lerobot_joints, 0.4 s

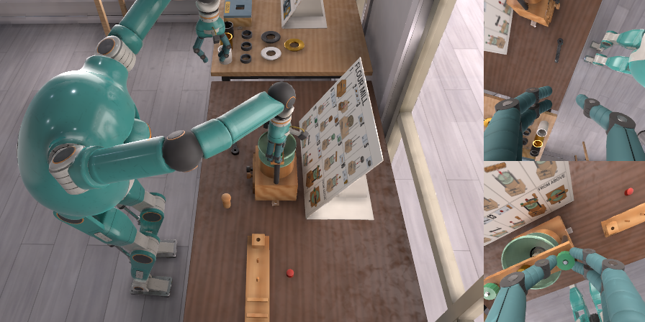R joints 130 39 -100 61 -61 86 -23, 598 -75 240, 0 0 -100, -38 -93 0, 18, tips 0 -18 145, 12 16 146, -12 17 146. L joints 127 86 -71 114 -58 105 -102, 388 245 349, -1 0 -100, -96 -29 1, 36, tips 0 26 145, 12 -26 147, -12 -26 146. Torso joints 429. Base. Camera 549 -874 1221, -5 62 -79, 100 3 -3
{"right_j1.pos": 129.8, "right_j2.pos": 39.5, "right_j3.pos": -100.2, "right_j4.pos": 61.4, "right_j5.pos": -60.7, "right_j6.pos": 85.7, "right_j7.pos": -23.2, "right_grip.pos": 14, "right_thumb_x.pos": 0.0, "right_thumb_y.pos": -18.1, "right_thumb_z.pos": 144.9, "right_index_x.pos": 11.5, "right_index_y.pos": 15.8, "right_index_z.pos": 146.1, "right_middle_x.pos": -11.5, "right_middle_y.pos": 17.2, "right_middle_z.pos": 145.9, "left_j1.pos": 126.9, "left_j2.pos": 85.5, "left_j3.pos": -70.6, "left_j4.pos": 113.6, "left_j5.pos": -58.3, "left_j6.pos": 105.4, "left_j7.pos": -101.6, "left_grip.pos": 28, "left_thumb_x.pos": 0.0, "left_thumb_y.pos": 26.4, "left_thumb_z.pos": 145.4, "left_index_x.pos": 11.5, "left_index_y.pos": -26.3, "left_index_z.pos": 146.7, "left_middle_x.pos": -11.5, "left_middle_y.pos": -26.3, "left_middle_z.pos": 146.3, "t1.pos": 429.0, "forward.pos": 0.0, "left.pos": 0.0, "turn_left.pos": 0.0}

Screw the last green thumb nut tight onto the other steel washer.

{"right_j1.pos": 132.9, "right_j2.pos": 38.8, "right_j3.pos": -106.7, "right_j4.pos": 61.3, "right_j5.pos": -55.4, "right_j6.pos": 82.9, "right_j7.pos": 27.0, "right_grip.pos": 2, "right_thumb_x.pos": 0.0, "right_thumb_y.pos": 2.0, "right_thumb_z.pos": 135.9, "right_index_x.pos": 11.5, "right_index_y.pos": 0.3, "right_index_z.pos": 140.0, "right_middle_x.pos": -11.5, "right_middle_y.pos": 2.3, "right_middle_z.pos": 140.1, "left_j1.pos": 126.8, "left_j2.pos": 85.6, "left_j3.pos": -70.6, "left_j4.pos": 113.7, "left_j5.pos": -58.3, "left_j6.pos": 105.3, "left_j7.pos": -101.7, "left_grip.pos": 28, "left_thumb_x.pos": 0.0, "left_thumb_y.pos": 25.9, "left_thumb_z.pos": 145.2, "left_index_x.pos": 11.5, "left_index_y.pos": -26.5, "left_index_z.pos": 146.5, "left_middle_x.pos": -11.5, "left_middle_y.pos": -26.1, "left_middle_z.pos": 146.4, "t1.pos": 429.1, "forward.pos": 0.0, "left.pos": -0.1, "turn_left.pos": 0.0}
